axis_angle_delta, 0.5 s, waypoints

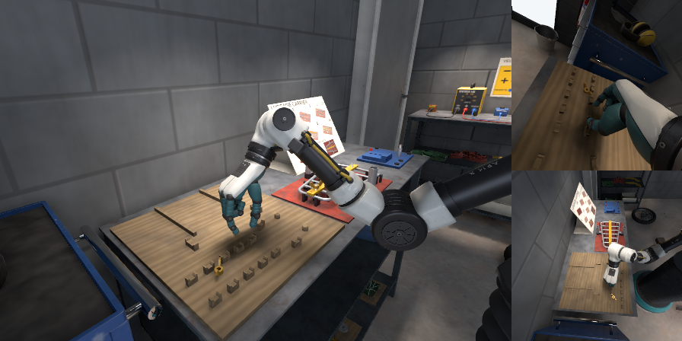R 594 -187 81, -8 8 -99, 71 71 0, 15, tips 15 25 124, 15 68 126, 6 43 74, -10 40 66, -21 39 59. Base. Camera 453 282 393, 22 -91 -36, -97 -22 -2

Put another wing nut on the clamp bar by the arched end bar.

position: 3.6 7.5 -1.3; rotation: -0.59 -0.57 0.58 7.1; gripper: 1.5; thumb: 0.0 0.0 0.0; index: 0.0 0.0 0.0; middle: 0.0 0.0 0.0; ring: 0.0 0.0 -0.1; little: 0.0 0.0 -0.1
base: 0.0 0.0 0.0
